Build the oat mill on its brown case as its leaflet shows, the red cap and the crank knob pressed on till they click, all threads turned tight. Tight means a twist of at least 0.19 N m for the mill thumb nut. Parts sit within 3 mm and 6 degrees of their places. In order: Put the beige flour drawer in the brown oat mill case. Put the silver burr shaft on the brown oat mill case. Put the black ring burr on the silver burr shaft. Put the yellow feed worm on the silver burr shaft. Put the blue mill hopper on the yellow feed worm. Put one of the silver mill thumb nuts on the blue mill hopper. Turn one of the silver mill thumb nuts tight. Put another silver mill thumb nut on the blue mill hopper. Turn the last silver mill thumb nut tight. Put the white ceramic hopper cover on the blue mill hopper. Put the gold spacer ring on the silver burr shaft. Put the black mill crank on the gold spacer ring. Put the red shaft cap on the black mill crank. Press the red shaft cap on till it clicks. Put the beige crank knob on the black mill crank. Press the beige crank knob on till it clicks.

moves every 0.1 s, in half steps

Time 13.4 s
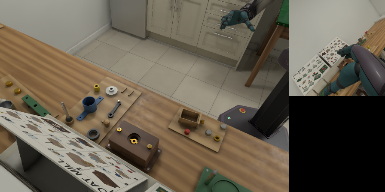C548 R605602448492506400403477507096t515488623i521606624m504606625r487607622l472604602e675534475

R502500500
B501498501
B504493504
B507487507
B511479511
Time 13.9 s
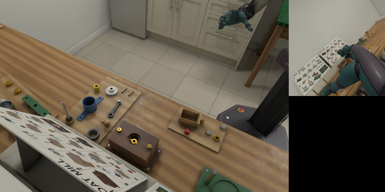C548 R602602448493506400403477505096t515488623i521606624m504606625r487607622l472604602e672534476

B515472515
B519466519
B523460522
B526455525
R498500500 B529450528
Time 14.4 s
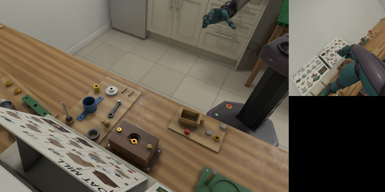C548 R583602450501506400403477498096t515488623i521606624m504606625r487607622l472604602e653534483

B531446530
B533442532
B535440534
B536437535
B537436536
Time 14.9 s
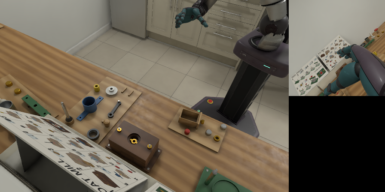C548 R553602451513506401404477486096t515488623i521606624m504606625r487607622l472604602e619534492

B538435537
B538435537
B538435536
B537436535
B535439534
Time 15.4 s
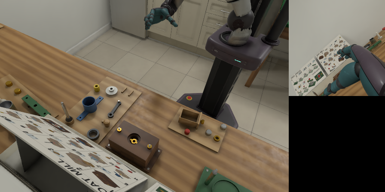C548 R523602448524506403406477475096t515488623i521606624m504606625r487607622l472604602e580534496

B533442533
B531445531
B529449528
B526454525
B523460523
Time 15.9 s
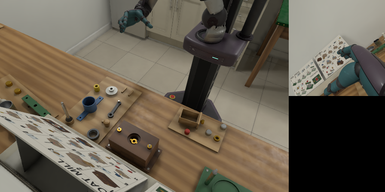C548 R495602441535506407409477464096t515488623i521606624m504606625r487607622l472604602e548534496

B520465520
B516471516
B512478512
B508485508
B505492505
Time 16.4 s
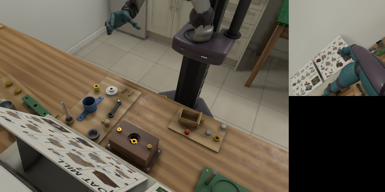C548 R484602438540506408411477460096t515488623i521606624m504606625r487607622l472604602e532534495

hold
hold
hold
hold
hold
hold
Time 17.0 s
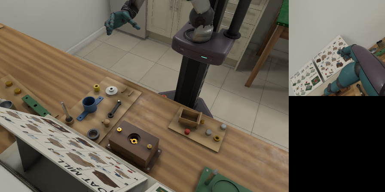C548 R483602437540506408411477460096t515488623i521606624m504606625r487607622l472604602e532534495

hold
R502496500
R502486500e500486500
R502470500e500472500
R502454500e500454500
R502440500e506444499
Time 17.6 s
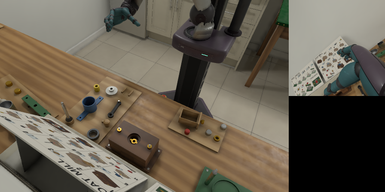C548 R483597437540506408411477460096t515488623i521606624m504606625r487607622l472604602e532530495

R502432500e510440497
R502436500e508442497
R502444500e502446500
R500448500e498448500
R500448500e496448502
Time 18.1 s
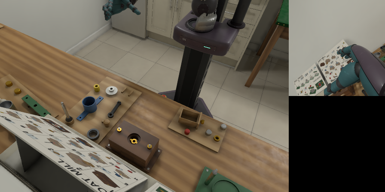C548 R483585437540506408411477460096t515488623i521606624m504606625r487607622l472604602e533519494

R500446500e498446500
R502444500e500444500
R502446502e500446500
R502446502e500446500
R502450500e496448502
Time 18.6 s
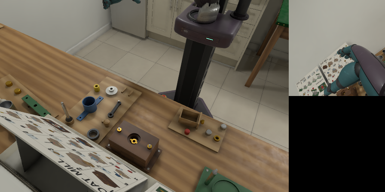C548 R483574437540506408411477460096t515488623i521606624m504606625r487607622l472604602e533508494

R502456500e490450503
R502470500e490464503
hold
hold
hold
hold
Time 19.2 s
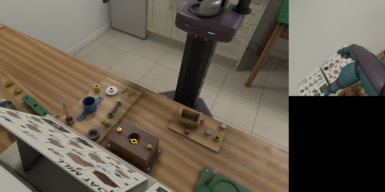C548 R483569437540506408411477460096t515488623i521606624m504606625r487607622l472604602e531501495

Rm500499500
Ri498500500m500485500r500492501l500499501
Ri496500500m500453485r500462496l502480507
Ri495500500m501445465r502437471l505448498
Rm502459453r502447450l507438471
Ri498500500m502483465r502474452l505459452
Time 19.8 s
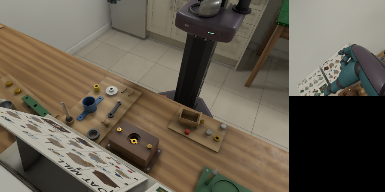C548 R483569437540506408411477460073t515488623i516604624m505548592r489544594l477552599e532501495

Rm501495483r501496473l502487464
Rl500500483
Rr500501497
R503504490502504500500t500511501i500489501m500500499r500500499l501501497
R507512473504514500500
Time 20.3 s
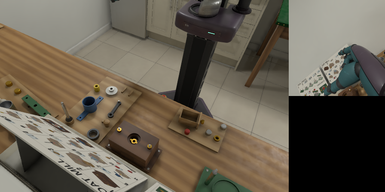C548 R483569437540506408411477460067t515490624i515602625m506543575r490540566l479538561e532501495

R510524445508526499500t500507501
R515536417514540500500t500505500i500496500l500500499
R519546398518550498500t500508501i500491501m500500499r500500499
R522554390520556498500t500503500i500498501m500500501
R522556388521556496500m500500501
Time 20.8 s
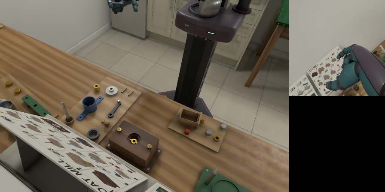C548 R484577421514514402403480483048t515503625i516589626m506544574r490540566l479539559e536498487

R522556390521554496500
R522554392521554494500r500500501
R522552394521552492500m500500499
R520552394519552492500
R520554390519554490500
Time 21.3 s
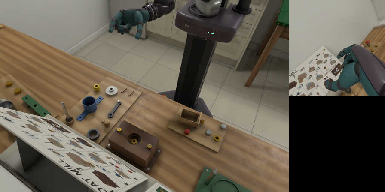C548 R487588398479527406403484517051t515501625i515592626m506544574r490540566l479539559e534500471

R519558383517558488500
R527562382518562486500
R537568385518564484500
R555574401518568480500e490588352
R573582420517570478500e498598355
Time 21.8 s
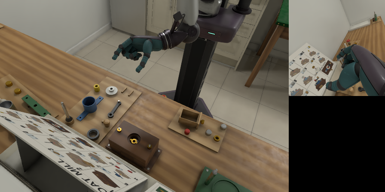C548 R491601375446541426417488554051t515501625i516592626m506544574r490540566l479539559e529512443

R592586450515570477500e507602366
R605586475513566477500
R611582494511562477500
R612580502509560477500e536588409
R610578506506558479500e562572416
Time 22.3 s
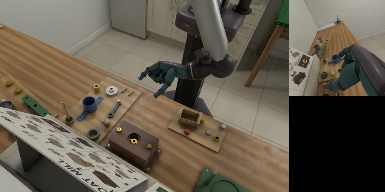C548 R511619369427556460448493585051t515501625i516592626m506544574r490540566l479539559e533531419

R610578506506556479500e575564424
R610578506502556478500e584558431
R610578508500556478500e569564441
R608578508498556478500
R606578508496556477500
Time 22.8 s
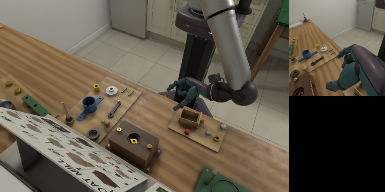C548 R533636371427568491485496599051t515501625i516592626m506544574r490540566l479539559e547545405

R606578508494556477500
R604578507492556479500
R602576509492554479500
R598572509494552479500
R582560507494544483500
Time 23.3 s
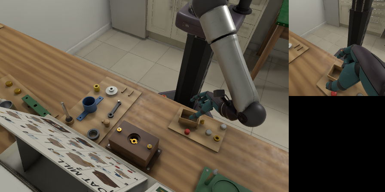C548 R553651373437577513520500598051t515501625i516592626m506544574r490540566l479539559e550561399

R562546507495534487500
R538528504497520492500
hold
hold
hold
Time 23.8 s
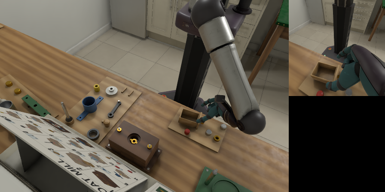C548 R564659373447582522538500592051t515501625i516592626m506544574r490540566l479539559e551567398

hold
hold
hold
R497496506
hold
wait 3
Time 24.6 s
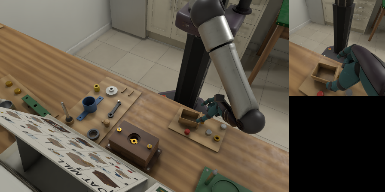C548 R564659374447582522538500592051t515501625i516592626m506544574r490540566l479539559e550566398

R491516505
R483534506500498500500
R477548508
R477550508t500504500i500497500
R479546508
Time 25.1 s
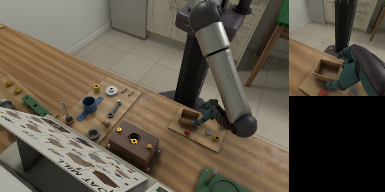C548 R561666374447582522537500593048t515503625i516590626m506544574r490540566l479539559e550571398

R483540510t500504500
R487526507t500504500i500498500
Rt500504500i500498500
Rt500504500i500498500
Rt500504500i500498500
Ri500497500
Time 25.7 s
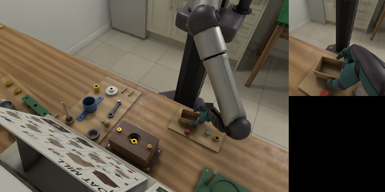C548 R559670375447582522537499593041t515509625i516587626m506544574r490540566l479539559e549574398

Rt500503500
Rt500503500i500498500
Rt500503500i500497500
Rt500498500
Ri500497500
Ri500496500
hold
Ri499500500
Rt500511499i500491498m500500499r500500499l500500499
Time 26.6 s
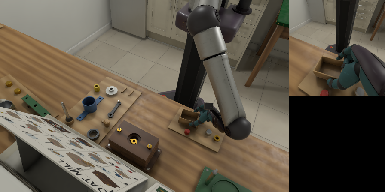C548 R559670375447582522537499593037t515510625i515581626m506544574r490540566l479539559e549574398

R498496502t501525496i502476495m500500497r500500497l500500498
R498484502t503537491i504464489l501500497
R494468503498494500500t503539489i504463488m500500497r500500497
R482452502498482500500t503541488i505460486m500500497r500500497l501501497
R462448502500464500500m500500497r500500497
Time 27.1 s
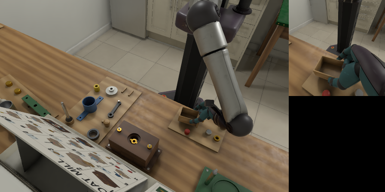C548 R557665375446582518532500595032t515514624i518578625m506544569r490540562l479540555e548570398

R440452499500444500500m500500497r500500497l500500498
R420464499500428500500t506540488m500500497r500500497l500500498
R409480500500418500500
R403494499500416502500t511540488i495460485m501500497r500501498l500501498
R403506499502414502500
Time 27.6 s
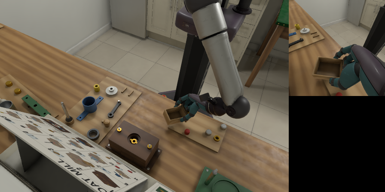C548 R540660373444582489481500598031t512515624i525577626m506544565r490540558l479540552e544557401

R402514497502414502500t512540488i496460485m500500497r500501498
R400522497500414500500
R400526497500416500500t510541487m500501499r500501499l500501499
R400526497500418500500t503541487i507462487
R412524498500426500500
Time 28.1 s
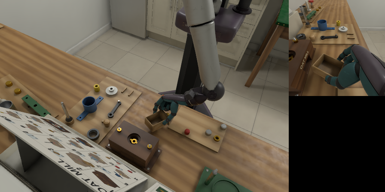C548 R520665371459582459429499570032t524514624i513578625m507545563r490541557l478542551e538549406

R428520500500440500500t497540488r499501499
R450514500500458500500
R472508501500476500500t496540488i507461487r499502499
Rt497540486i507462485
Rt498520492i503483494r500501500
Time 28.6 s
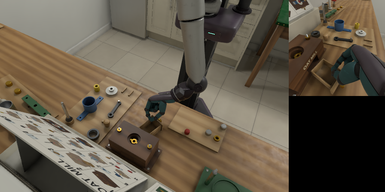C548 R513668370470582451414499551000t520541619i518550618m507545563r489543556l478542551e534546410

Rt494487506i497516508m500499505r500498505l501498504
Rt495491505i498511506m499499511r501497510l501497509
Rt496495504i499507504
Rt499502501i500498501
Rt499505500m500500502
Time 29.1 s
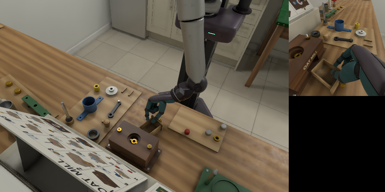C548 R513668370470582451414499551001t515536624i516559626m506544574r491540566l479539560e534546410

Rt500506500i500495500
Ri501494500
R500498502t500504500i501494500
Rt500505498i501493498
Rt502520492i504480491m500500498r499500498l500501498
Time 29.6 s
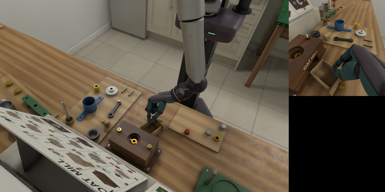C548 R513668370470582451414499551000t515541624i517552626m506543574r491540566l479539560e534546410

R502494502i503481491m500500497l500500498
R504486502500504500500t501500499i501501499m500500499r500500499l500500499
R508478501500512500500t500472502i498529502m500500501r500500501l500500501
R514478498500522500500t500462501i497538501m500500502r500500502
R521482494498530500500t500463500i498535500
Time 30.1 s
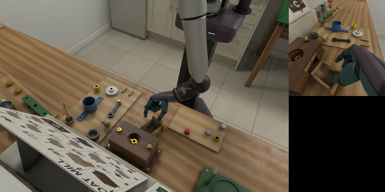C548 R514665370466582453418499557033t515514626i515582627m506543574r490540565l478539559e535545410

R525486493498536500500m500500501
R525490493498536498500
R521490496500530498500
R516494498500522498500t499500500
Rt500501500
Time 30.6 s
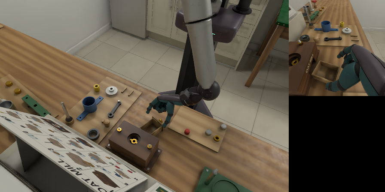C548 R518663369458582461432500573052t515501624i515593626m506543574r490540566l478539559e537547408

R504498500500506500500
R500498502
hold
hold
R496512498
R493524493
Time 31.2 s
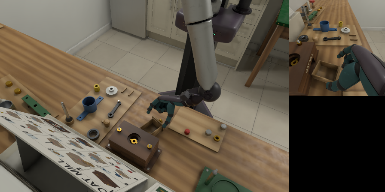C548 R518664368457582462433500574052t515501624i515593626m506543574r490540566l478539559e537548407

R489536489
R489538489t500505500i500497500
R489536491
R491530493t500505500i500497500
R492520497t500505500i500497500
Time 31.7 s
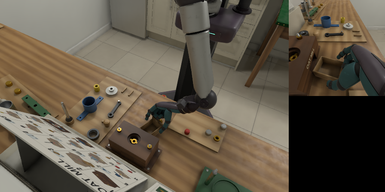C548 R516671366457582462433500574045t515506624i515590626m506543574r490540566l478539559e537555405

Rt500505500i500497500
Rt500504500i500497500
Rt500504500i500497500
Rt500504500i500497500
Ri500497500
Rt500498500i500497500
Ri500496500
hold
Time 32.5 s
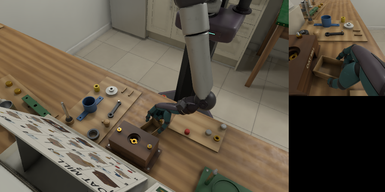C548 R516672366457582462433500574037t515510624i515582626m506543574r490540566l478539559e537556405

Ri500496500
Ri500495500
Rt500504500i500497499
Rt500517498i501485497m500500498r500500498l501500498
R500494504t502532494i503471493m500500497r500500497
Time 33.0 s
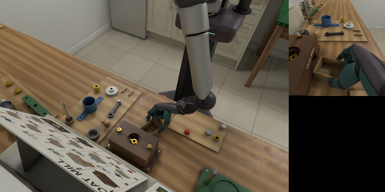C548 R516672366457582462433500574033t515512624i515578625m506543573r490540565l479539558e537556405

R499486508498496500500t503540489i505463488m500500497l501500497
R495478511498488500500m500500497r500500497
R488478515500478500500t504541488i504461486m500500497r500500497l501500498
R482482518500468500500i500460486m500500497l501500498
R480486518500462500500m500500497r500500497l500500498
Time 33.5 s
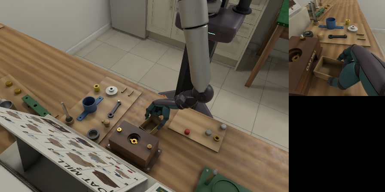C548 R514669368463582457424500565032t515513624i513577625m506543568r490540561l479539555e536551407

R480490518500464500500
R484492516500470500500i507461487m500500497r500501497l500500498
R489494513500480500500
Rm500500497r500501498l500501498
hold
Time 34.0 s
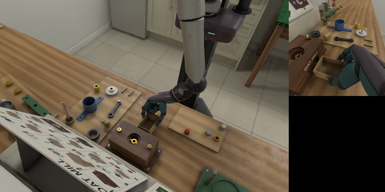C548 R512668370470582451414500552032t516514624i513578625m506544565r490541557l479540552e534546410

hold
Rt503541488m500501499r500501499l500501499
hold
R500500502
R496504496502500500500t502541488r499502499l500501500
R493510491502498502500
R489510487
R489510487502498502500
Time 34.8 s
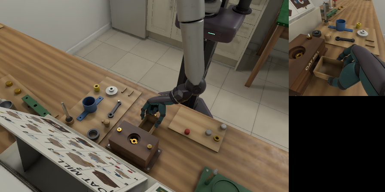C548 R511669368470582452414499551032t515514624i514578625m506545563r490543556l478542551e534548409

R490504485
R491502487
R491500487
R491498489
hold
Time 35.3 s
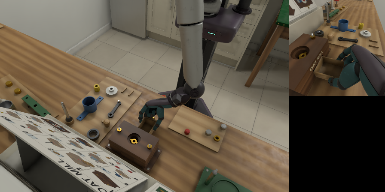C548 R509670365470583452414498551032t513514624i514578625m506545563r490543556l478542551e534549408

hold
hold
hold
R504500502
R507500509
